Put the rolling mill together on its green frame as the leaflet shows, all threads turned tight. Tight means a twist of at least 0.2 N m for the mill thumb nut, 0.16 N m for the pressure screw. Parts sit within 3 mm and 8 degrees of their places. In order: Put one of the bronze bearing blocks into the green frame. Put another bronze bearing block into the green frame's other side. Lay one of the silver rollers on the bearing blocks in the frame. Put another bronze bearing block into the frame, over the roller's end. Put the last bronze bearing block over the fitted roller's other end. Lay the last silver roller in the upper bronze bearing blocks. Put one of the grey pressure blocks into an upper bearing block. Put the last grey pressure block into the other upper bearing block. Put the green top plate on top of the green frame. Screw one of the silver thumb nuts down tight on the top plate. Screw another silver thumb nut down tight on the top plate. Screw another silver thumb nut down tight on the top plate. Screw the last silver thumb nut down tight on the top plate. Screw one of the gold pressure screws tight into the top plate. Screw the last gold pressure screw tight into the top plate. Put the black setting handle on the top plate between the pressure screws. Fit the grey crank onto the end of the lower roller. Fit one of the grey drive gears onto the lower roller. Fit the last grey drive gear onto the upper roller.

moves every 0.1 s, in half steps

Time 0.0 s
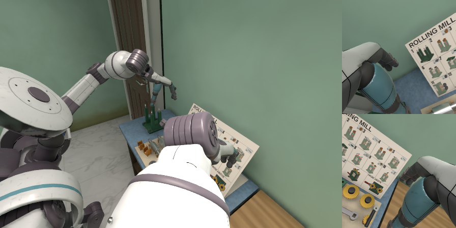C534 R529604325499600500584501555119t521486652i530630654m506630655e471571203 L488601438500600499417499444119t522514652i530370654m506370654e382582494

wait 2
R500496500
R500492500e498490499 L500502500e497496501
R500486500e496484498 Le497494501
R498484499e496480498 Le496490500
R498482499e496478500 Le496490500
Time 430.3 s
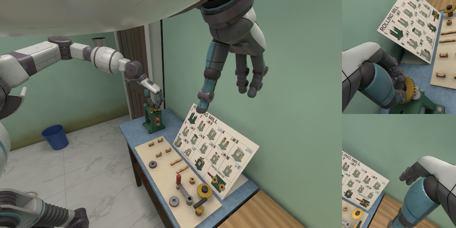C534 R529538325499600500584501555119t521486652i530630654m506630655e459488206 L472623467505600500406505534017t520462653i534425655m509423655e337544494

L498498505496564500500
L498496505497570501500
L500496504498574499500t503481494m499511495
L500498504500574500500
L498498504500574500500
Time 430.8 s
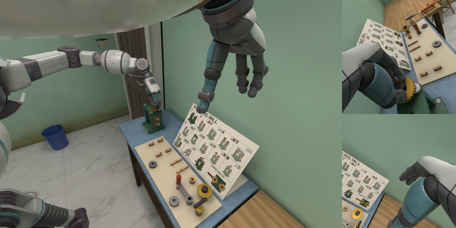C534 R529539325500600500584501555119t521486652i530630654m506630655e459488206 L472623468504600495440506580017t521461653i534425655m508423655e347556494

L498498504501572503500e583510487
L500498504501572503500
L500496504501574503500
L500498504501574503500e589500478
L500496504501564503500
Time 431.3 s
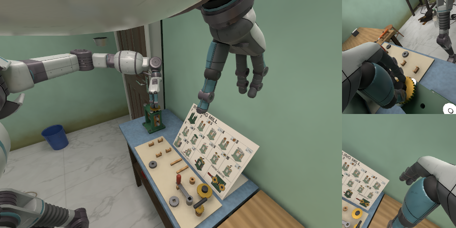C534 R529539325499600499584501555119t521486652i530630654m506630655e459488206 L472623468501600494499506600017t521461653i534425655m508423655e367559490

L498496504501536503500
hold
L496496505502502501500
hold
hold
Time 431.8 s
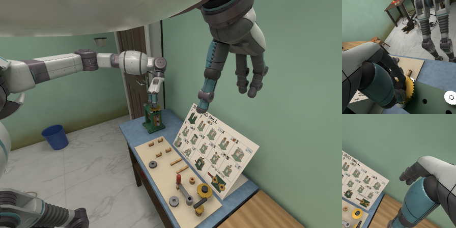C534 R529538325499600500584501555119t521486652i530630654m506630655e459488206 L472623468500600494516506599017t521461653i534425655m508423655e373559488

L500498500500500500500
hold
hold
hold
L500498500
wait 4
L500500500t501490497i499507498m500506498
Lt500499500i500501500m500501500
Lt500501500i500499500m500499500
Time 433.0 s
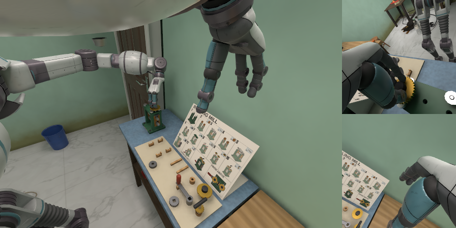C534 R529538325499600500584501555119t521486652i530630654m506630655e459488206 L472623468500600494516506599020t521463653i535424655m508422655e373559488

hold
Lt500500499i500499500m500499500
Lt500501500i500499500m500499500
Lt500504500i499495500m500495500
Lt500506500i499492499m500494499
Lt500504500i499494499m501495499
Lt500501501i500498500m501499500
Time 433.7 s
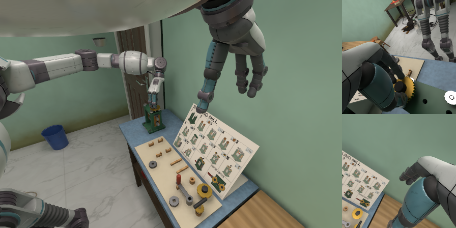C534 R529539325499600500584501555119t521486652i530630654m506630655e459488206 L472623468500600494516506599032t521468653i533416654m508416654e373559488

L500498500502494501500t500499500
L502498501504480500500i500501500
L502498495504474500500
L500500480
L501500472
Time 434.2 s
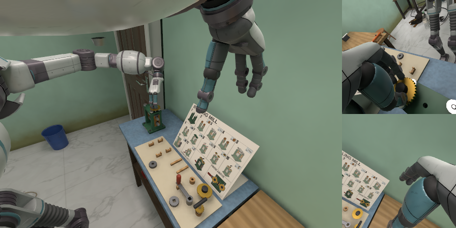C534 R529538325499600500584501555119t521486652i530630654m506630655e459488206 L472623466500600496503503600033t521470653i534417654m509416655e369559489

L506500476
L512500483t501495500
L513502486498500499500t500492500
L511502485t499489499e510496498
L509502484t499487498
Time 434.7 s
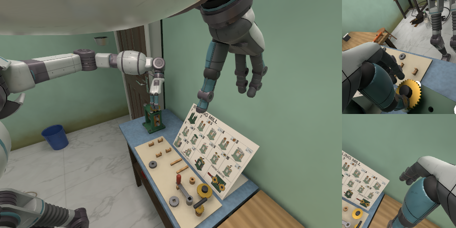C534 R529539326499600499584501555119t521486652i530630654m506630655e459488206 L474623464501600496503504600040t521476655i534417654m509416655e371559489

L506500483t499484498
L502502481t500483497
L500500480t503482497
L496500480t506482497
L492500483t508486498
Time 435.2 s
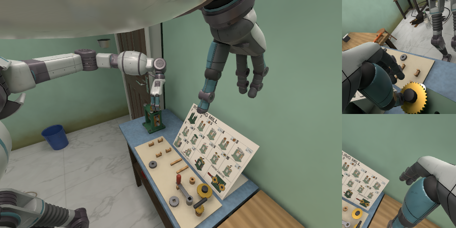C534 R529539325499600499584501555119t521486652i530630654m506630655e459488206 L476623460501600496504504600026t516463652i534417654m509417655e372558488

L488500488t509489498
L486500492t509496500
L486500496t507502501
L487502499t504506502
L488502501t502509502
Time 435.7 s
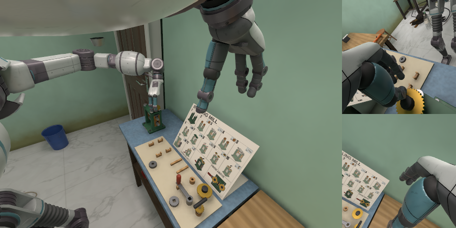C534 R529538325499600500584501555119t521486652i530630654m506630655e459488206 L473623458501600496503504600018t525455651i534417654m509417655e369559489

L490502502t500511502
L489502506t500513502
L487502510t499514502
L487502514t499515503
L493504516t499517503
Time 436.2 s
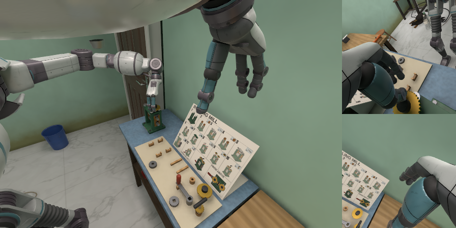C534 R529538325499600500584501555119t521486652i530630654m506630655e459488206 L470623458501600496503504600021t524458651i534417654m509417655e367559490

L496504518t498518503
L497504521t498521503
L500504524t497523504
L504504526t496526504
L508504526t493528504
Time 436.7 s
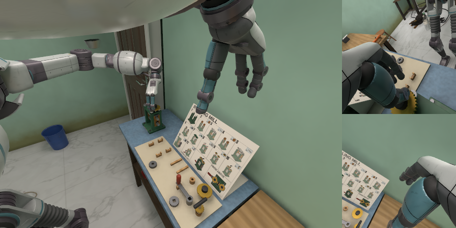C534 R528538325500600500584500555119t521486652i530630654m506630655e459488206 L469623461500600496503504600026t531463653i534417654m509417655e366559490

L512506523t488526503
L515508515500500500500t487518501e512494497
L515504507t493501499
L513498501t501486499
L510498498t503483499
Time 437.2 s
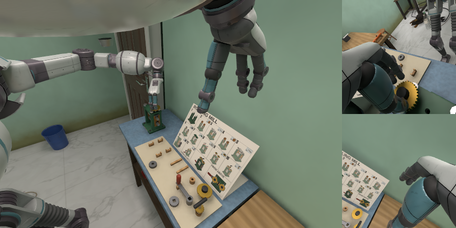C534 R529539325499600500584501555119t521486652i530630654m506630655e459488206 L472624464500600496503504600042t518479654i534417654m509417655e368558489

L509500500t504487499
L511500496t503487498
L510500491t502486498
L510498487t501485498
L509498484t500484497
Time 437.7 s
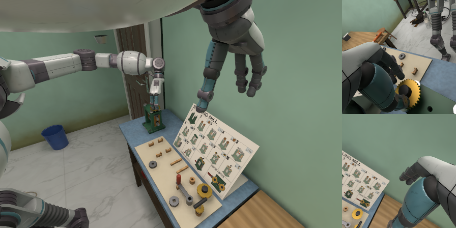C534 R529539326499600499584501555119t521486652i530630654m506630655e459488206 L474624464500600496502504600039t522476654i534417654m509417655e370558489

L506498481t500482497
L503498479t501481497
L499498478t503479496
L496498480t506480496
L492498483t509482496
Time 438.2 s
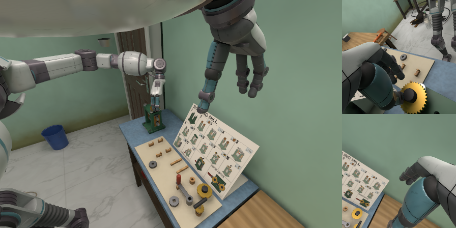C534 R529539325499600499584501555119t521486652i530630654m506630655e459488206 L476624460500600496503504600023t517459651i534417654m509417655e372559488

L488498488t509490498
L488500492t507498500
Lt503504502
Lt501508503
Lt500511503
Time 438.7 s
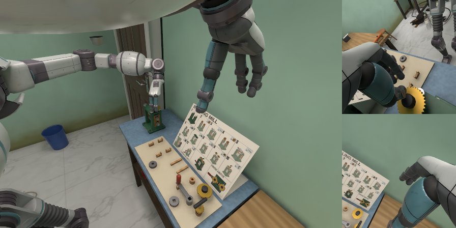C534 R529538325499600500584501555119t521486652i530630654m506630655e459488206 L474623459500600496503504600017t525454650i534417654m509417655e370559489

Lt499514503
Lt497516503
L497502503t496517503
L492502503t496518503
L489504506t496519503
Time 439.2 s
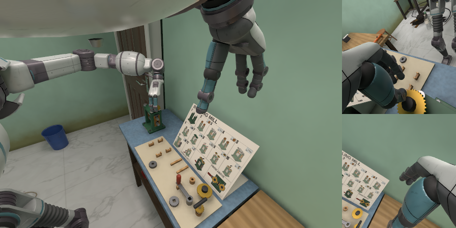C534 R529538325499600500584501555119t521486652i530630654m506630655e459488206 L473623457500600496503504600023t522459652i534417654m509417655e370559489

L488504508t497520503
L488504512t498521503
L487504514t500522503
L487504518t501523503
L488504521t503524503
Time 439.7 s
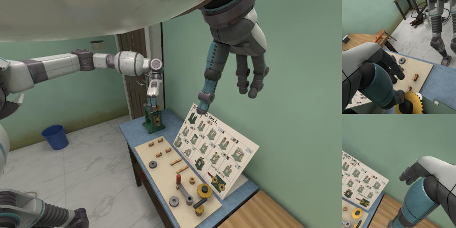C534 R529539324499600500584501555119t521486652i530630654m506630655e459488206 L471623457501600496504504600023t518460652i534417654m509417655e367559489

L489506524t504525503e492492503
L492506527t504527503
L495506531t505529503
L499508532t503531503
L504510530t499533503
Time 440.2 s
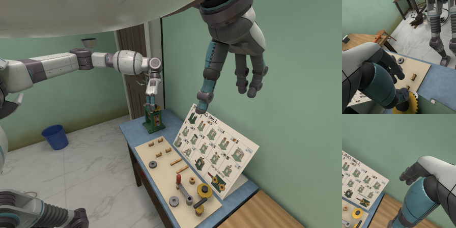C534 R528538324500600500584500555119t521486652i530630654m506630655e459488206 L469622460500600496503504600030t530467653i534417654m509417655e366558490

L509512528t494534503
L513508515
L513500506t497486500
L509496500t498477499
L509498500t499477498
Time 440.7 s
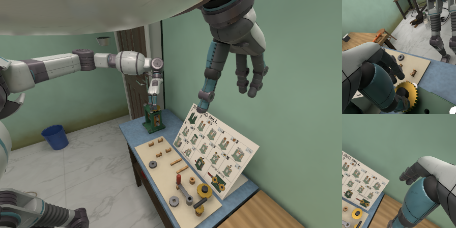C534 R529538325499600500584501555119t521486652i530630654m506630655e459488206 L472624464500600496503504600042t521479655i534417654m509417655e368559489

L508500501t500487498
L512500499t500486498
L512498492t499485498
L513498486t498485498
L510498483t498484497
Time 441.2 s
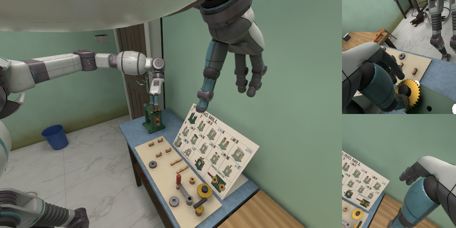C534 R529538326499600499584501555119t521486652i530630654m506630655e459488206 L474624464500600496502504600039t522475654i534417654m509417655e370559489

L508498482t498483497
L505498480t499481496
L500498480t503480496
L497498481t506481496
L492498483t509485497
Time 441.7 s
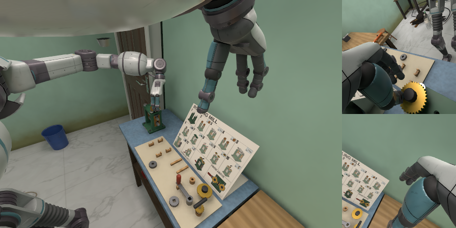C534 R529539325499600500584501555119t521486652i530630654m506630655e459488206 L476624460500600496503504600021t517458650i534417654m509417655e372559488

L489500486t509492499
L488502492t506500501
L491502496t503505502
L491500496t500510503e491492505
L488502497t500513503
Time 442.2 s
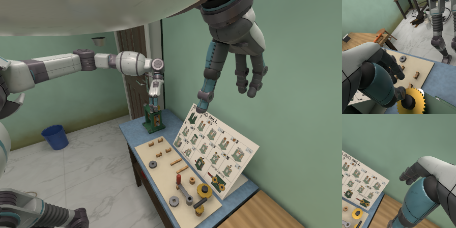C534 R529539325499600500584501555119t521486652i530630654m506630655e459488206 L473624458501600496503504600019t522456651i534417654m509417655e370559489

L487502501t500514503
L486502507t501514503
L484504511t502515503
L487504514t502517503
L488504517t502518503
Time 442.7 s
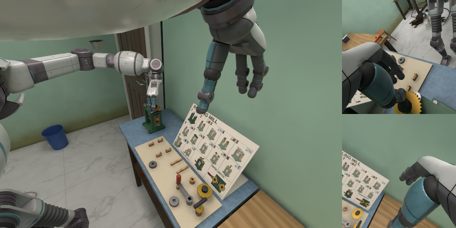C534 R529538325499600500584501555119t521486652i530630654m506630655e459488206 L471623458501600496503504600021t522458651i534417654m509417655e367558490

L494504519t502520503
L495506522t501522503
L498506523t499524503
L499506526t499527504
L504508526t497529504
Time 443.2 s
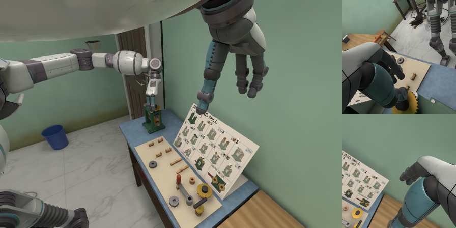C534 R529538324500600500584500555119t521486652i530630654m506630655e459488206 L469623460500600496503504600021t528458651i534417654m509417655e366559490

L507508527t495531504
L514510522t490527502
L517506512t491512499
L514500502t498488499
L509496500t500481499
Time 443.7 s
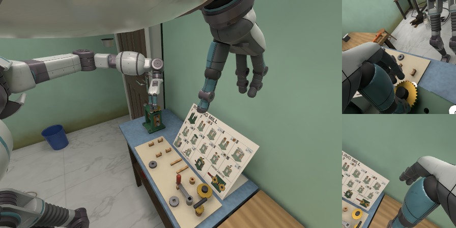C534 R529539325499600499584501555119t521486652i530630654m506630655e459488206 L472624464500600496503504600045t520482654i534417654m509417655e368559490

Lt502481499
Lt501487499
L501500498t501487498
Lt502486498
Lt502486498
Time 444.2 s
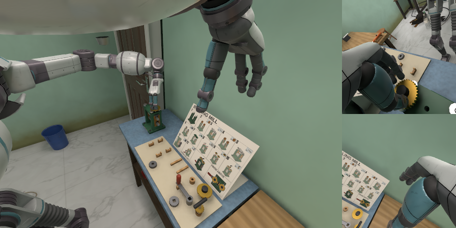C534 R529538326499600499584501555119t521486652i530630654m506630655e459488206 L473624465501600496503504600037t520474654i534417654m509417655e369559489

L500496500t502485497
L499496517502500501500t502484497
L498496523502480501500t502483497e480490504
L497496516502438501500e433488518
L495496506500404500500e393486524
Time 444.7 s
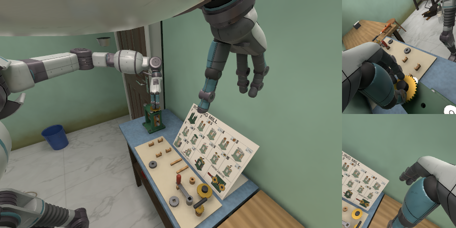C534 R529539325499600500584501555119t521486652i530630654m506630655e458488206 L473624468500600497477502597024t522461652i534417654m509417655e365558490

L491500500499392497500t501496499e380486523
L492496499499398497500t502498499e390478516
L495498496499410497500t502500500e412476511
L498502495499422497500t501502501
L502500496500430496500t501504501
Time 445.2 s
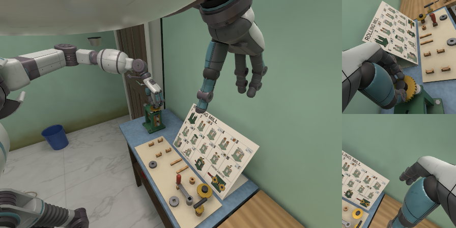C534 R529538325499600500584501555119t521486652i530630654m506630655e459488206 L472624468501600498415502552024t522461652i534417655m509417655e342553494

L499500497500434496500t501504501
L497500497499436497500t500504501e469470501
L495500496501438498500t500503501e478482501
L497500497501438498500t499503500
L499500497501436498500t499502500
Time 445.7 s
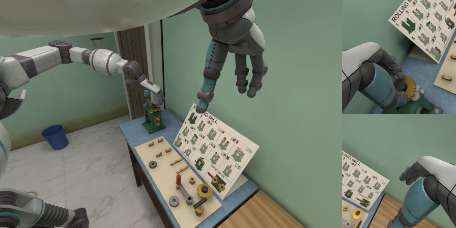C534 R529538325499600500584501555119t521486652i530630654m506630655e459488206 L471624468502600499400502501030t522466653i534417655m509417655e335548494

L501498498501434498500
L499498497501434498500
L499500497503428499500e531508499
L501500498502418501500
L503498497502408501500e577504495
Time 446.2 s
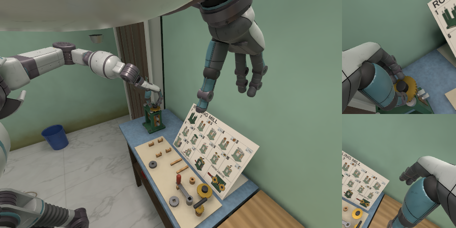C534 R529538325500600499584501555119t521486652i530630654m506630655e459488206 L471624468502600500419502441030t522467653i534417655m509417655e341550494

L503502497502398501500
L503502497502390501500e619508483
L505502498502384501500
L505500498503386503500e628514469
L501502498503422503500
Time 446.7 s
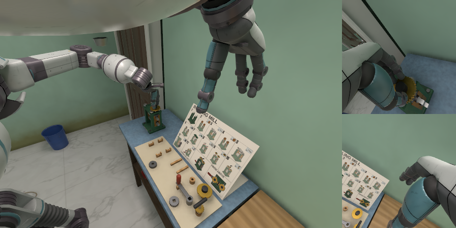C534 R529538325500600499584501555119t521486652i530630654m506630655e459488206 L472624467502600501499501400030t522467653i534417655m509417655e366554490

L501504498505466504500
L496506500503492503500
hold
hold
hold
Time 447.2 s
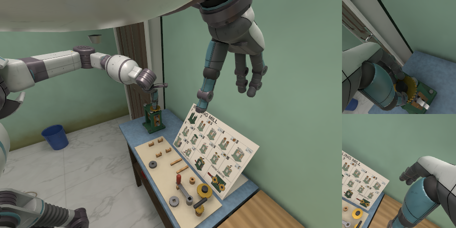C534 R529538325500600500584501555119t521486652i530630654m506630655e458488206 L472625467501600502506502400030t522467653i534417655m509417655e372554488

hold
hold
L500502500t500499500i500501500m500501500
L501502498t500495500i500505500m500505500
hold
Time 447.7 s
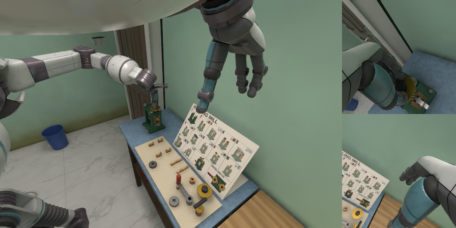C534 R529538325499600500584501555119t521486652i530630654m506630655e459488206 L472625467500600502506502400025t522465653i534419655m509419655e372555488

L501502498500506500500i500505500m500505500
L500502500500530500500t500496500i500505500m500505500
L499500502500558500500t499500500i500501500m500501500e444484517
L497500501500574500500t500490497i499505498m500505497
L497500501500580500500t502480493i498509496m499509495
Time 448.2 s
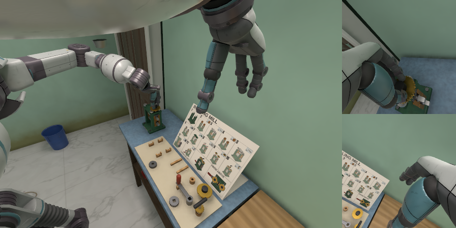C534 R529539325499600500584501555119t521486652i530630654m506630655e459488206 L472625467500600502468502405019t522462653i534422654m509422654e363552491

L497500501501580498500t502473490i498513495m499512494e411490517
L498498504499580497500
L498498504499578497500
L498496504499578497500m500512495e420492508
L498496504499580497500
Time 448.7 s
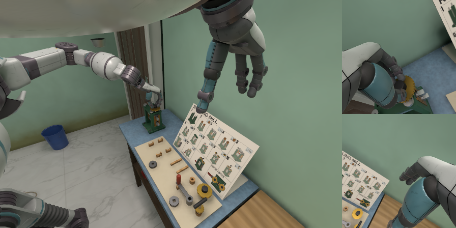C534 R529538325499600500584501555119t521486652i530630654m506630655e459488206 L472625467501600501416502446017t522460652i534423654m508423654e344551494

L498496504498580499500
L498498504498574499500e460488502
L500498504498568499500e478476501
L501498503498564499500
L503498503498562499500
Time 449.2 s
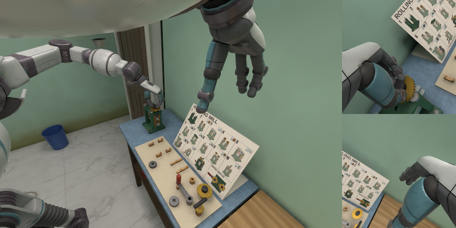C534 R529538325499600500584501555119t521486652i530630654m506630655e459488206 L472625468502600500400502504017t522460652i534423654m509423654e336547494

L503498503498560499500
L503496503498558499500e513508499
L503496503498556499500
L503496503498554499500
L503496503498554499500
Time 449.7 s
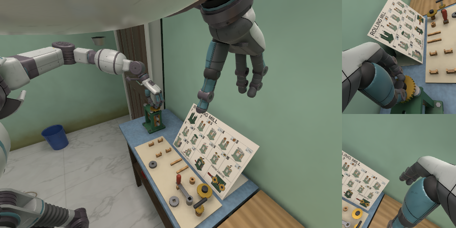C534 R529538325500600500584501555119t521486652i530630654m506630655e459488206 L472625468502600498414503550017t523460652i534423654m509423654e339550494

L503496503498554499500e536518498
L503496503500554500500
L504496502500552500500
L504496502500552500500
L504496502500552500500t500476492i498513496
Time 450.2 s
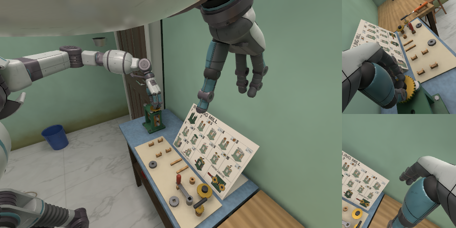C534 R529538325500600500584501555119t521486652i530630654m506630655e459488206 L472625468502600497444504583017t524460652i534422654m509423654e349555493

L504496502499554502500e561506490
L504496502499554502500
L504496500502554501500
L503498499502554501500t496477491i497515495
L498500499500490500500e490498502
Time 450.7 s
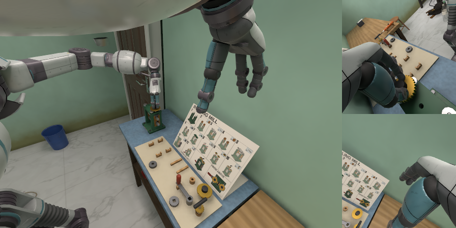C534 R529538325500600499584501555119t521486652i530630654m506630655e459488206 L473625468501600497485503599016t527460653i534422654m508425653e363557491

Lt493477491m500510496
R496498500
hold
hold
L502500501500510500500
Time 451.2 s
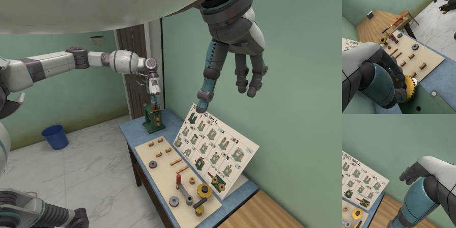C534 R529538325499600500584501555119t521486652i530630654m506630655e459488206 L472625468502600497469504595017t523460652i534422654m508423654e358557492

L502498501500520500500
L502500501500526500500
L502500501500524500500
L500498500500516500500
Lt494476492
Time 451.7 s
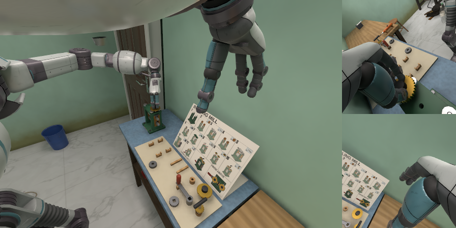C534 R529538325499600499584501555119t521486652i530630654m506630655e459488206 L473625468502600496484504599017t525460652i533422654m508424654e363558491

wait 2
Lt492476491
L500500500t495482494i499511497m500507497
Lt498494498i500504499m500503499
Lt500501500i500499500m500499500
hold
L499500502500502500500t499501500i499499500m500499500
Lm500499500
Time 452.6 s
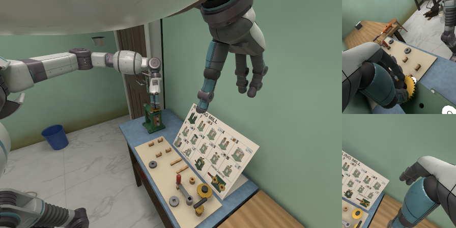C534 R529538325499600500584501555119t521486652i530630654m506630655e459488206 L473625468501600496485504599021t526462653i533419655m508422654e364558491

L500500500t499503500i500497500m500497500
Lt500505500i500496500m500495500
Lt500505500
Lt500504500i500499500m500498500
Li500501500
Lt500501500m500501500
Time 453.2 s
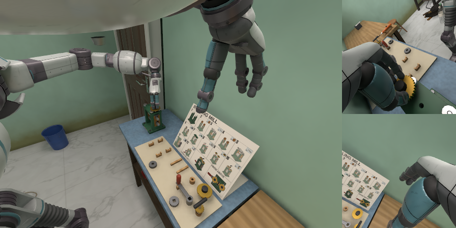C534 R529538325499600500584501555119t521486652i530630654m506630655e459488206 L473625468501600496485504599030t525467653i533417655m508418654e364558491

Lt500499500m501500500
Lt498500500m501499500
Lt497500500
hold
L501488498t498502501i500498500m500498500
L502466495e499480502
L513454475500494500500e502476501
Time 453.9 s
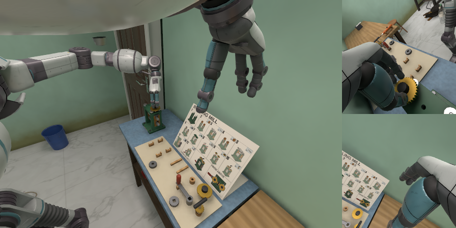C534 R529538325499600500584501555119t521486652i530630654m506630655e459488206 L473621468502600496485504599034t522469654i533415655m509415654e364556491

L531466441500486500500e512482499
L544486410500480500500e522492495
L550500398500476500500e527496493
L552504398500472500500e527496493
L550508398498470499500e530496492
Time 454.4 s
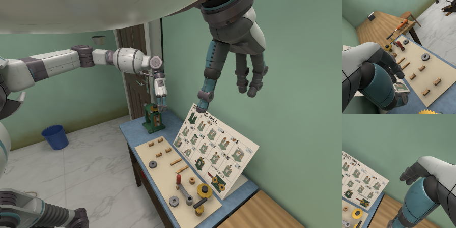C534 R529538325499600499584501555119t521486652i530630654m506630655e458488206 L484618445501600497466503594034t522469654i533415655m509415654e369553489

L549510399499470497500e533496491
L552508398499470497500e536490488
L551512396499470497500e544488485
L551512396497470497500e548484482
L550510398497470497500e552478477
